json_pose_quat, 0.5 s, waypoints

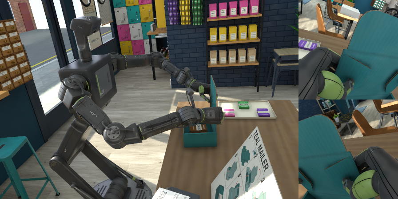R 664 -66 982, -2 85 -52, 99 7 8, 1, tips 16 44 120, 19 60 125, 3 60 124, -12 60 121, -28 59 109. L 643 81 978, 27 -80 -53, -96 -27 -9, 2, tips 15 -43 120, 21 -60 124, 4 -60 124, -12 -61 121, -27 -62 109. Base. Camera 692 -1099 1523, -28 87 -40, 96 26 -12
{"right": {"position": [0.664, -0.066, 0.982], "rotation": [0.331, -0.580, -0.652, -0.359], "gripper": 0.001, "thumb": [0.016, 0.044, 0.120], "index": [0.019, 0.060, 0.125], "middle": [0.003, 0.060, 0.124], "ring": [-0.012, 0.060, 0.121], "little": [-0.028, 0.059, 0.109]}, "left": {"position": [0.643, 0.081, 0.978], "rotation": [0.260, 0.684, -0.548, 0.407], "gripper": 0.002, "thumb": [0.015, -0.043, 0.120], "index": [0.021, -0.060, 0.124], "middle": [0.004, -0.060, 0.124], "ring": [-0.012, -0.061, 0.121], "little": [-0.027, -0.062, 0.109]}, "base": [0.000, 0.000, 0.000]}

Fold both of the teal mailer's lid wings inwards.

{"right": {"position": [0.659, -0.063, 0.977], "rotation": [0.318, -0.586, -0.658, -0.350], "gripper": 0.000, "thumb": [0.013, 0.044, 0.120], "index": [0.021, 0.051, 0.122], "middle": [0.004, 0.058, 0.123], "ring": [-0.012, 0.059, 0.121]}, "left": {"position": [0.639, 0.079, 0.977], "rotation": [0.245, 0.690, -0.549, 0.404], "gripper": 0.000, "thumb": [0.016, -0.050, 0.118], "index": [0.020, -0.051, 0.122], "middle": [0.004, -0.056, 0.123], "ring": [-0.012, -0.060, 0.121], "little": [-0.027, -0.061, 0.109]}}
